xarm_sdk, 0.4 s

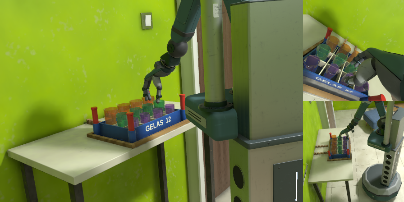R 395 246 133, 0 12 -99, 90 44 5, 46, tips 15 16 124, 22 77 126, 4 78 125. Base. Camera -848 504 411, 96 -19 -22, -22 -97 -8
arm.set_servo_cartesian([395.5, 246.4, 133.0, 176.9, -6.0, 116.5])
arm.set_gripper_position(407)
arm.move_thumb(15.4, 16.3, 124.4)
arm.move_index(21.6, 77.0, 125.5)
arm.move_middle(3.7, 77.6, 125.2)
base.move(0.0, 0.0, 0.0)

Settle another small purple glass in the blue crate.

arm.set_servo_cartesian([388.9, 256.8, 133.5, 176.3, 3.2, 130.0])
arm.set_gripper_position(411)
arm.move_thumb(15.4, 16.0, 124.4)
arm.move_index(21.6, 77.1, 125.6)
arm.move_middle(3.8, 77.9, 125.8)
